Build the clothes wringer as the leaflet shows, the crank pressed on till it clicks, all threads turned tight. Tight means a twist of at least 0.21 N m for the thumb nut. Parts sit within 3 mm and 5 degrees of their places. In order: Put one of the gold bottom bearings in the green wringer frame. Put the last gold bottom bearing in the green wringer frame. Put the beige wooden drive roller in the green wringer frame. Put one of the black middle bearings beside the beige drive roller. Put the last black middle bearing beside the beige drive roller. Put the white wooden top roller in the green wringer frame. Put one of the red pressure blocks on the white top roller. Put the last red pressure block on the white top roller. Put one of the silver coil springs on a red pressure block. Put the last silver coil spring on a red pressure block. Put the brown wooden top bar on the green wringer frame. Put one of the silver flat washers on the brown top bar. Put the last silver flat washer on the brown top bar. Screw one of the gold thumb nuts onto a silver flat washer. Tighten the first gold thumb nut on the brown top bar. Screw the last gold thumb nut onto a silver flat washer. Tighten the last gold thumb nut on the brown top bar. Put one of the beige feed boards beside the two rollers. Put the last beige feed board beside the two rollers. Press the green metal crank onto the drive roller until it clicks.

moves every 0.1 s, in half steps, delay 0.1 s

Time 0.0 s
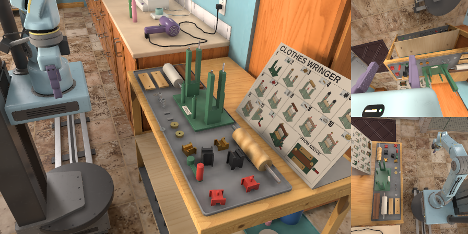C535 R431582406500600499467501594072e404497476

hold
B500495500
B500483500
B500468500
B500456500
B499449501
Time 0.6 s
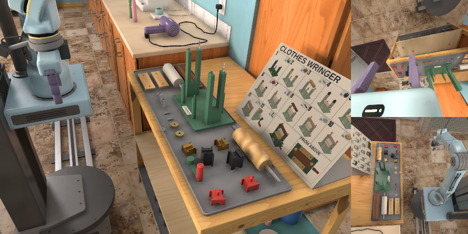C535 R434582398500600499467501594072e406497469

B499450501
B500457500
B500471500
B500487500
hold
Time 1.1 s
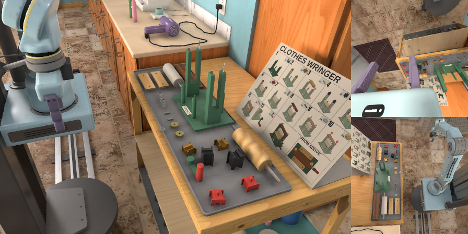C535 R441583376500600499467501594072e414497447

hold
hold
hold
hold
R510510507497492501475
R523522516493482500500
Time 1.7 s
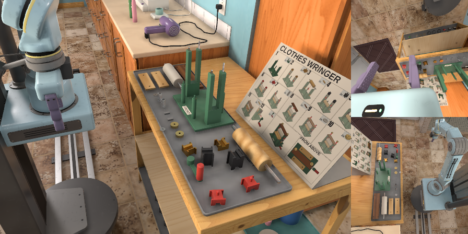C535 R441583377500600499466501594072e414497447

R543538529488470499500
R556552538484458499500
R568562546482450498500
R573566549482446498500
R570566550481446499500
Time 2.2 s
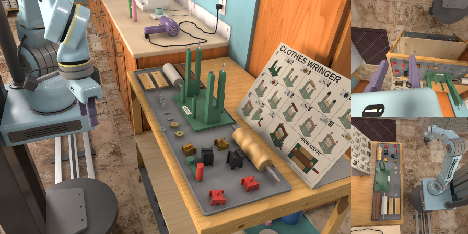C535 R454594385503599488439511578047e417497449

R573566549479448498500
R573564549479448498500
R573564549480448501500
R571564548478450504500
R570564547477452506500
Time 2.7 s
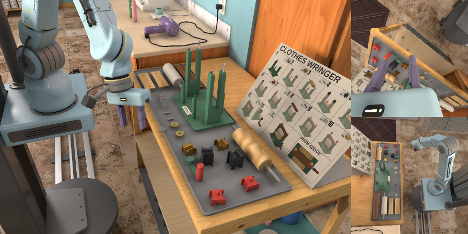C535 R474612399512596474409522536047e430501450

R565558544477454509500
R561556542477458509500
R563556543476458510500
R565558544475456512500
R568560546473456511500
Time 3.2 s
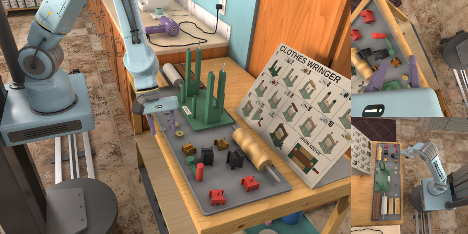C535 R493629412519589459402515486047e460517471

R568560546474456509500
R560554540477460509500e559592605
R540538527484472506500e538570576
R523520516491484503500e519540544
R508506506e506516516
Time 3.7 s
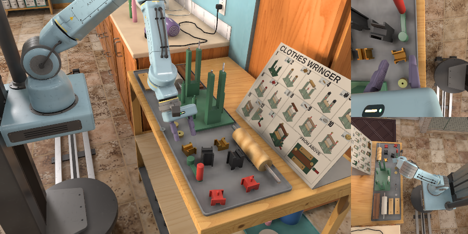C535 R508642422528582451411502453047e473536493

R502502501500498500500e502504504
R500500500
hold
R502506501
R502516501
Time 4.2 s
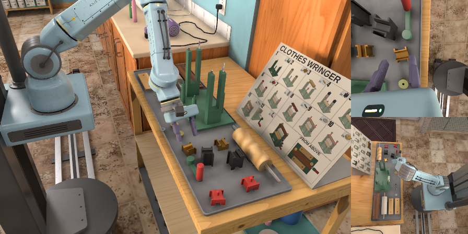C535 R509643423529582450413501451047e475538495

R503526502
R504532505
R504534505500498500500
R502530501
R502522501
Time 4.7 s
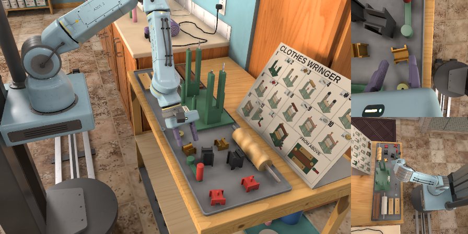C535 R510650424529582450413501451047e478544497

R502512501
R502506501500500500478
hold
R502502501
hold
